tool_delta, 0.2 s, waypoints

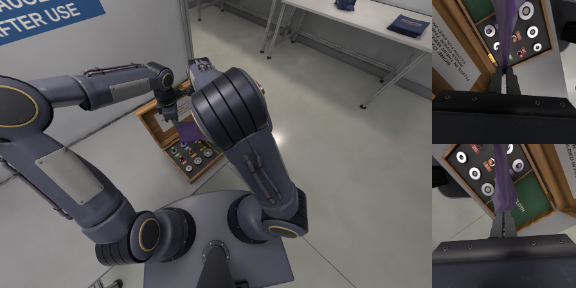R -50 518 433, 0 100 0, -21 1 98, 2. L -172 520 408, 1 100 -1, 21 -1 -98, 7. Base. Head -9 60. Camera 780, 0 87 50, 100 0 0

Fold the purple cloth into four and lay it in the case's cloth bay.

R500500500500500500498 L500500500500500500498 B500500500
